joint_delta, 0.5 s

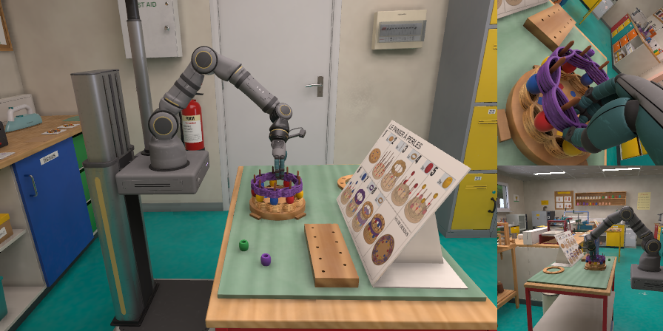R joints -11 31 -15 102 -40 61 123, 468 -128 96, 0 -9 -100, -17 -98 9, 7, tips 13 30 104, 20 51 105, 6 49 105. Torso joints 530. Base. Camera 438 -1157 495, -7 94 -33, 100 6 -3

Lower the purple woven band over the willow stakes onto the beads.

R499500500500500500501506t500497500i500503500m500504500 B500500500
